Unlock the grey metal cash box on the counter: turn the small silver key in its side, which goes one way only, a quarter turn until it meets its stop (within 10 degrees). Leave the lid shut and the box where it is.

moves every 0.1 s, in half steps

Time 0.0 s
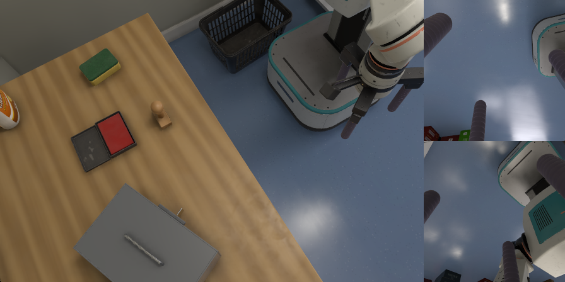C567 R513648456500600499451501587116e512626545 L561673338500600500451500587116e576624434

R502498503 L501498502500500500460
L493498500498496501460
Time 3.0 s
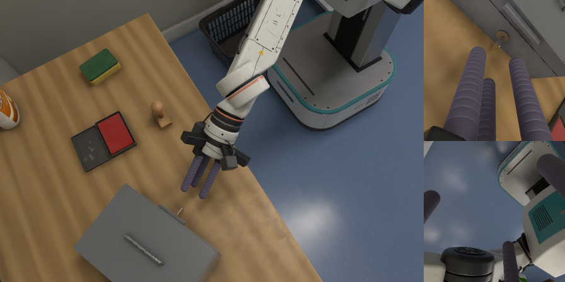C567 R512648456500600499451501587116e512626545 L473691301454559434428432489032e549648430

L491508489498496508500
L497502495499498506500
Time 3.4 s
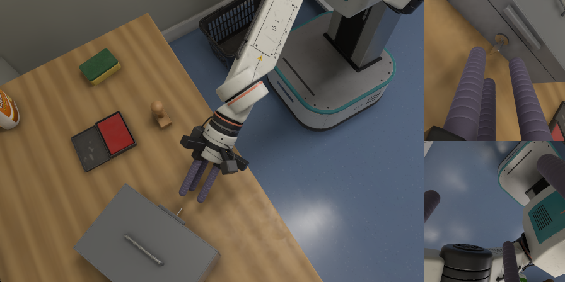C567 R513648456500600499451501587116e512626545 L472692299453557433430429488032e548650429

hold
hold
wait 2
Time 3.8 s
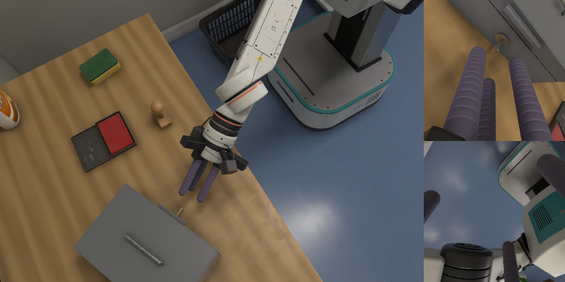C567 R512648456500600499451501587116e512626545 L472692299453557433430429488032e548650430

L504494502
hold
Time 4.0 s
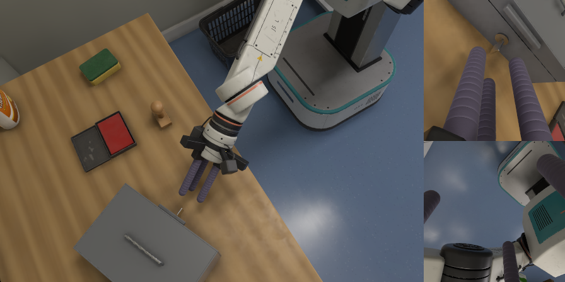C567 R512648456500600499451501587116e512626545 L472692299453557433430429488032e548650430

hold
L502498503
hold
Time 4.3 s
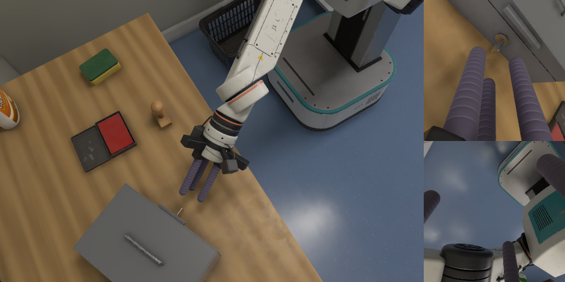C567 R512648456500600499451501587116e512626545 L472692300453557433430429488032e548650430

L501498502500500500489
L495506492
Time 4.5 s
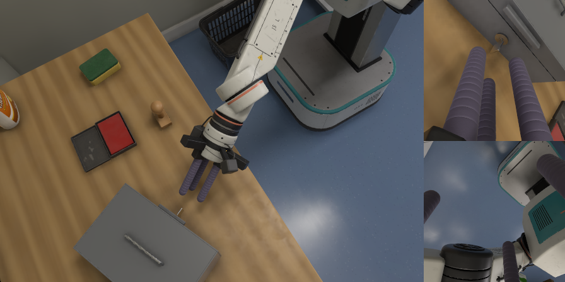C567 R513648456500600499451501587116e512626545 L472692299453557433430429488032e548650430

L488514481
L480522472
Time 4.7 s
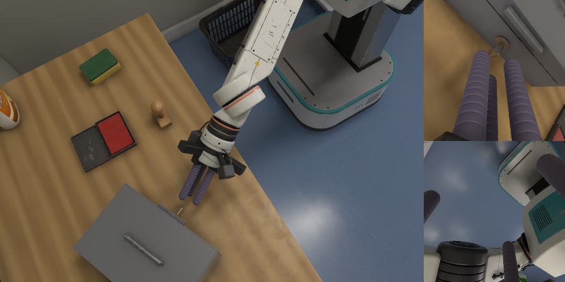C567 R512648456500600499451501587116e512626545 L470694297453558433430429488021e547652427

L478524469
L480522472
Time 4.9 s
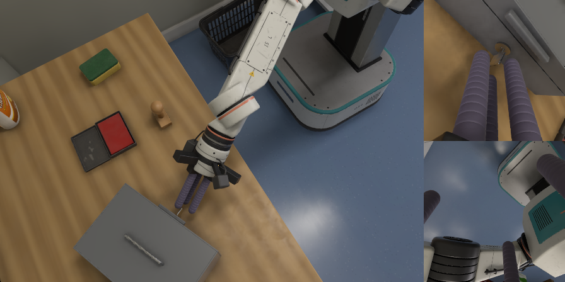C567 R512648456500600499451501587116e512626545 L468697294453558433430430488021e546655422

L487516480
L492508488
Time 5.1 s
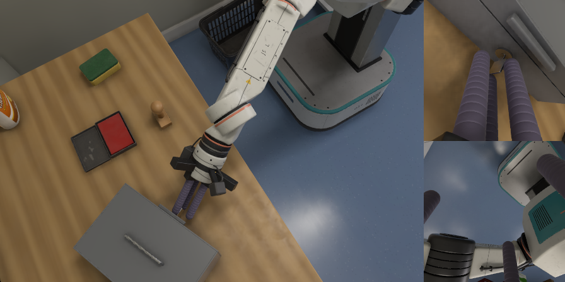C567 R512648456500600499451501587116e512626545 L466699291453558433430430488021e546658419

L496502493
hold
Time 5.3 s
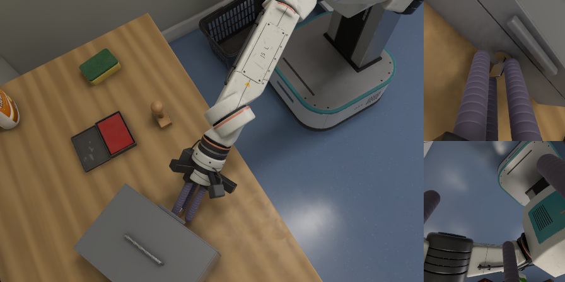C567 R513648456500600499451501587116e512626545 L466700290453558433430429488021e546659418

hold
L501498502498498501479
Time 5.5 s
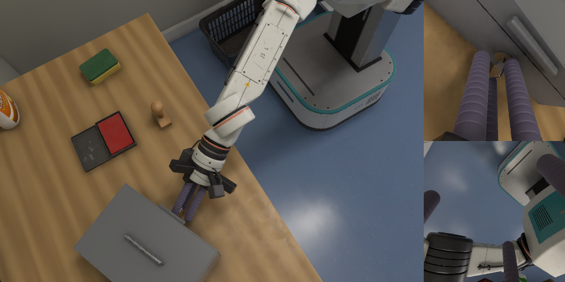C567 R512648456500600499451501587116e512626545 L466700290453558433430429488021e546659418

hold
L502498503500500500500
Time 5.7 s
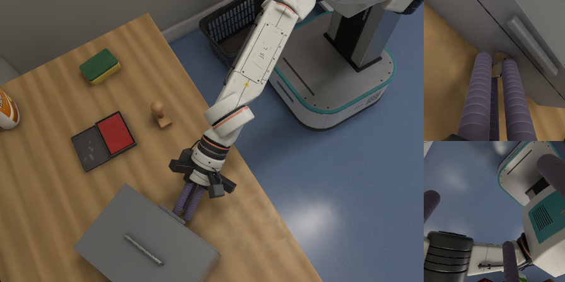C567 R512648456500600499451501587116e512626545 L465700290453557433431429488009e545660418

L502496503
hold
hold
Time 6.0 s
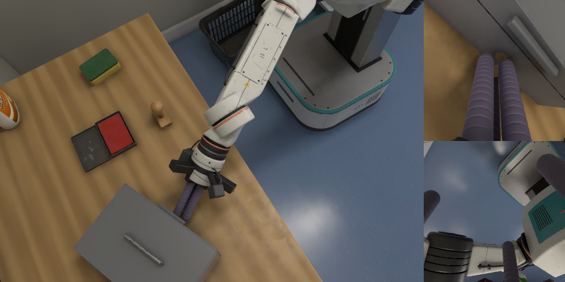C567 R512648456500600500451501587116e512626545 L465700290453557433431429488009e545660418

hold
hold
L502496503505500508500
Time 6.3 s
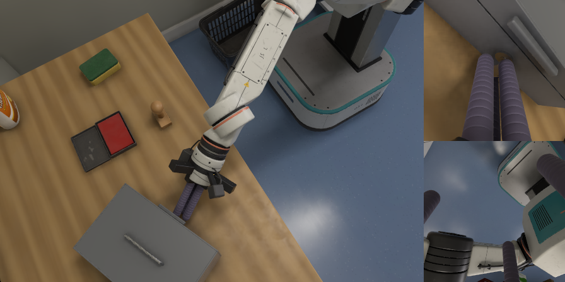C567 R512648456500600500451501587116e512626545 L465700290453557433431429488009e545660418

L502496503511500517500
L502496503517500523500
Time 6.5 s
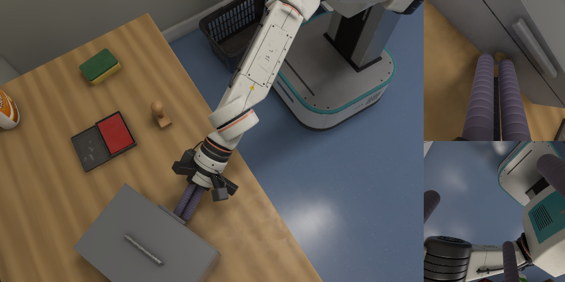C567 R512648456500600499451501587116e512626545 L465700290448557436437424484009e547658417

L500498504520500528500
L500496504522500531500
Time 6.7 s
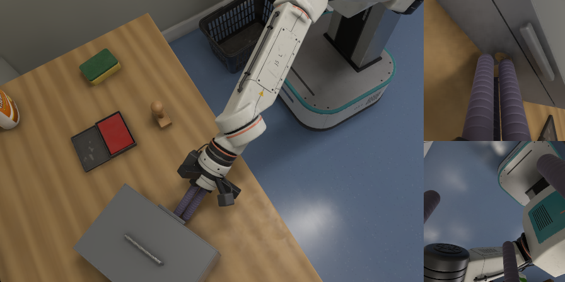C567 R513648456500600499451501587116e512626545 L465700290442556441445419478009e550655414

L502496503522500531500e527484468
L502496503522498531500
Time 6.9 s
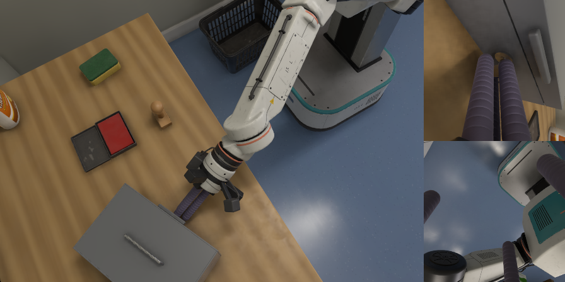C567 R513648456500600500451501587116e512626545 L465700290437554444453416473009e554652411

L502496503523494528500
L502498503524492527500
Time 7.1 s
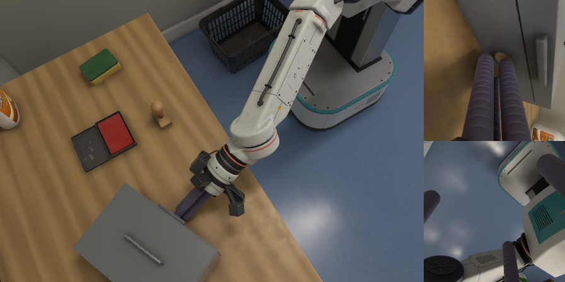C567 R513648456500600499451501587116e512626545 L465700290431551448465414463009e557650408

L502498503526490526500
L502498503528490525500
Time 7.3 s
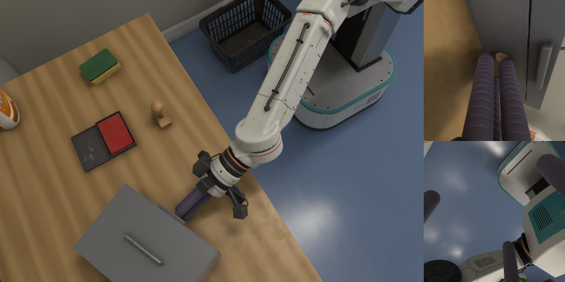C567 R513648456500600499451501587116e512626545 L464700291428548451475415453009e560649406

L502498503529490524500
L502498503529490524500
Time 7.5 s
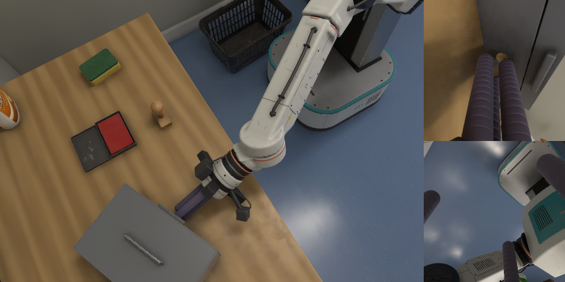C567 R513648456500600499451501587116e512626545 L464700291425547454484419444009e562648403

L502498503528492522500
L504498502521494515500
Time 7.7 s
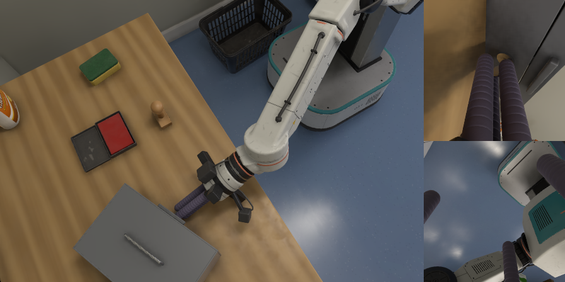C567 R513648456500600499451501587116e512626545 L464700291422545456491423437010e565648400

L504498502515496509500e496510493
L502498503512496507500
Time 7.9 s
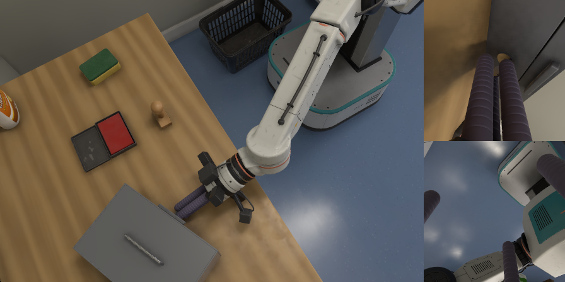C567 R512648456500600499451501587116e512626545 L464700291421544458495427432010e566648399

L502496503510496505500
L502496503512496507500
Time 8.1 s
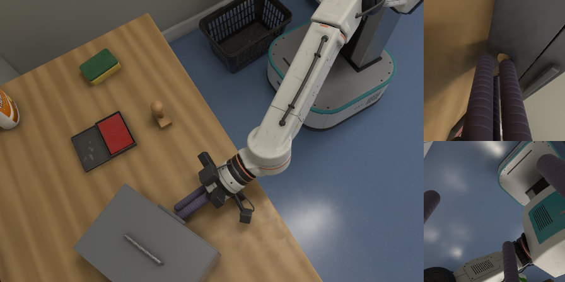C567 R512648455500600500451501587116e512626545 L464700291420544459497429430010e566648399

L504496502513496509500
L502496503520496513500
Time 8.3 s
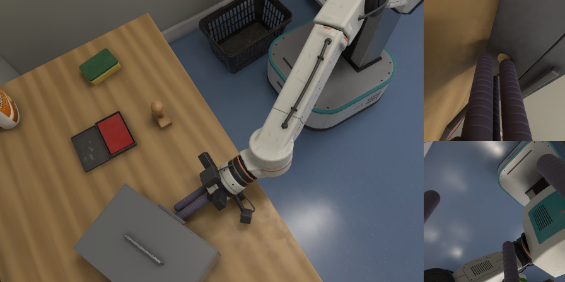C567 R513648456500600500451501587116e512626545 L464700291419542460501433426010e567648398

L502496503527496516500
L502496503523496514500
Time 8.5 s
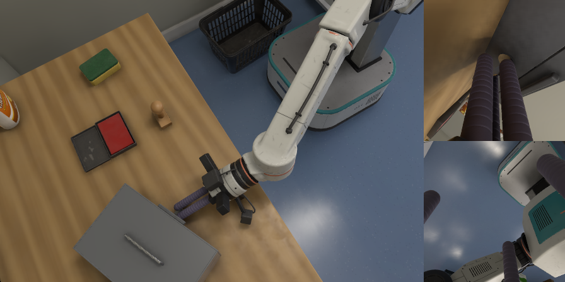C567 R513648456500600499451501587116e511626545 L464700291416541464506441420011e569648395

L504496502515498509500
L502498503512498507500
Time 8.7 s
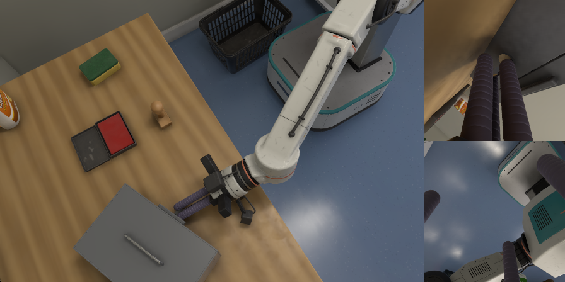C567 R513648456500600500451501587116e512626545 L464700291415540465508444418011e570649394

L502498503512498507500
L502498503513498506500
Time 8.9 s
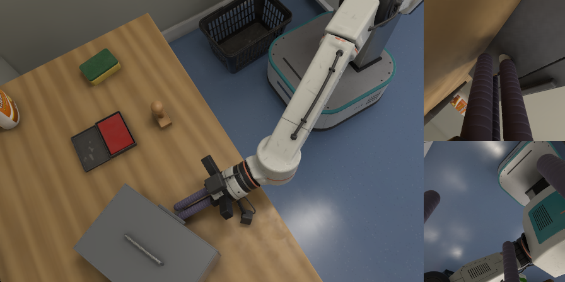C567 R513648456500600499451501587116e512626545 L464700291414538466510447416011e571649393

L502498503513498506500
L502498503515500509500
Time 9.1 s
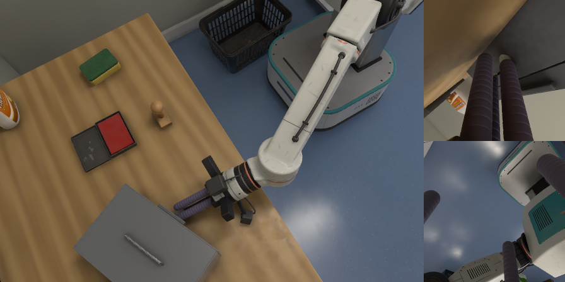C567 R513648456500600499451501587116e511626545 L464700291413537468512452413011e572649392

L502496503518500510500
L502498503513500506500
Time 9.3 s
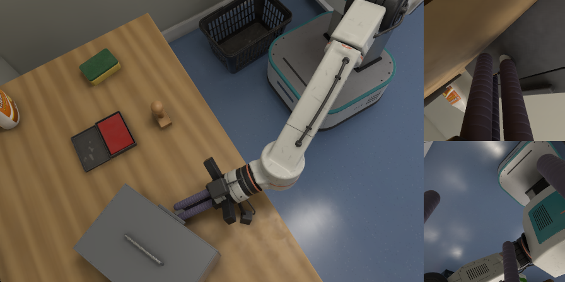C567 R513648455500600500451501587116e511626545 L464700292411535471513458410012e574650390

hold
hold
hold
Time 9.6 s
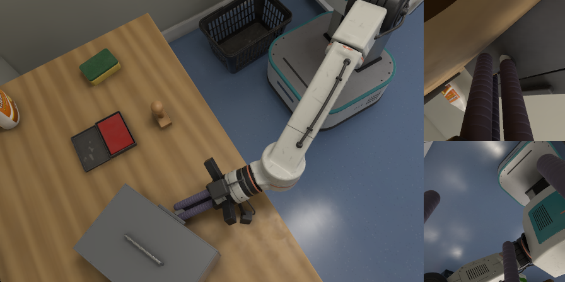C567 R513648456500600500451501587116e511626545 L464700292411535471513459410012e574650389

L501498502502498499510
hold
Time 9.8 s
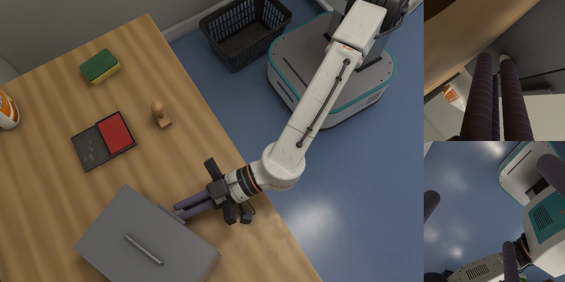C567 R513648456500600499451501587116e511626545 L464700291411535471514459410012e574650389

hold
hold
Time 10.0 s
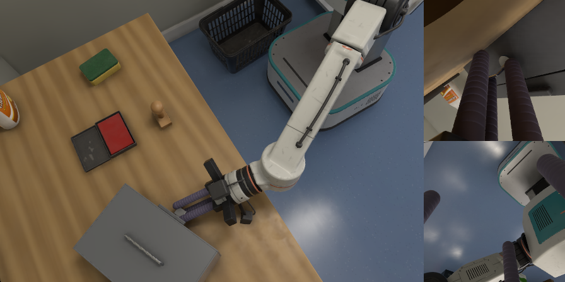C567 R513648455500600500451501587116e511626545 L464700291411536471514460409022e574651389

L506496510
L513494520e501486513
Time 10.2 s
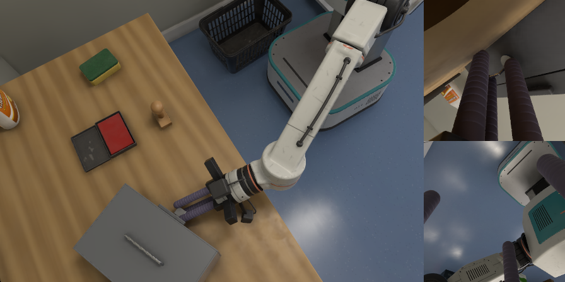C567 R512648455500600500451501587116e511626545 L465700292411536470514460409022e574650389

L518488536500500500508e508470523
L522480553e518456531
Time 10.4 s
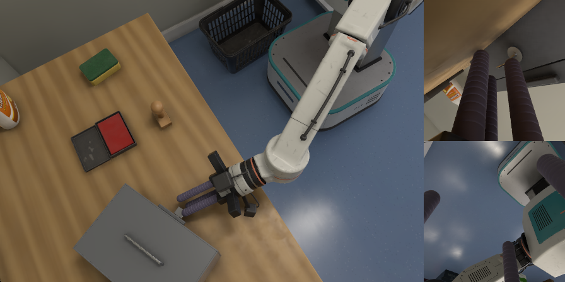C567 R513648455500600500451501587116e512626545 L466700295411536470514460410022e575646392

L518472562500500500534e519452538
L506466565e510458541
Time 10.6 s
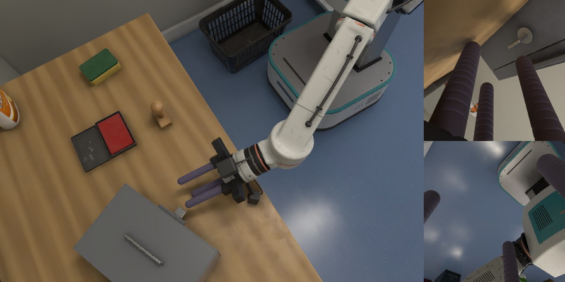C567 R513648456500600500451501587116e512626545 L469696303411535470514460410055e578640397

L497466554499502498524
L491472539
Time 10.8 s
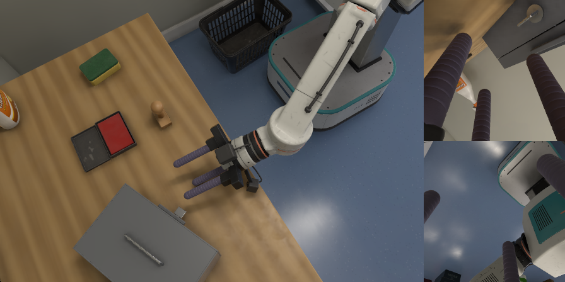C567 R513648456500600500451501587116e511626545 L468693308411536470514459410070e579636401

L492482521
hold
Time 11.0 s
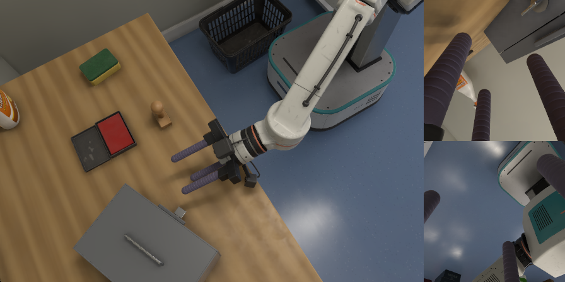C567 R513648456500600500451501587116e511626545 L467691310411536471513459410070e579634403

hold
hold
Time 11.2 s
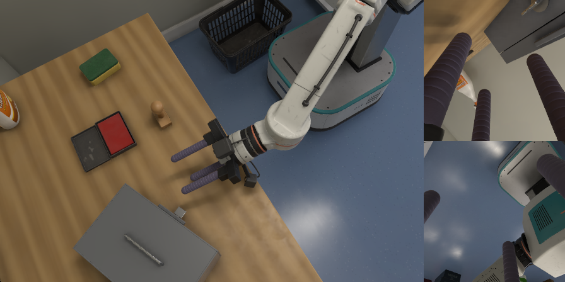C567 R513648455500600500451501587116e511626545 L467691310411536471513459410070e579634403

hold
L502496503
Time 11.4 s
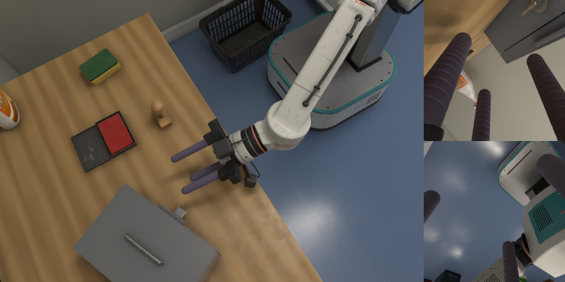C567 R513648455500600500451501587116e511626545 L467691310411536471513459410070e579634403

hold
hold
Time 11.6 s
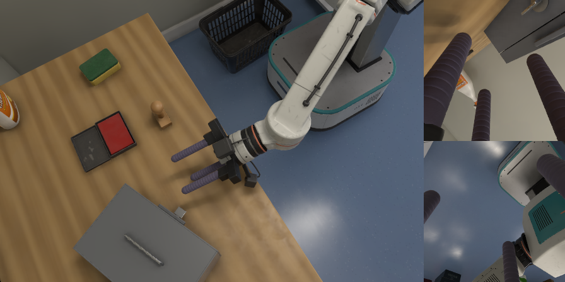C567 R513648456500600500451501587116e511626545 L467691310411536471513459410070e579634403

hold
hold
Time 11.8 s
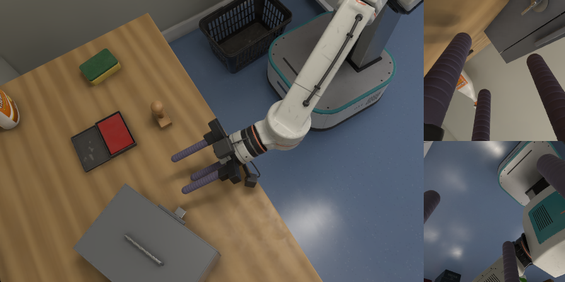C567 R513648456500600500451501587116e511626545 L467691310411536471513459410070e579634403

done
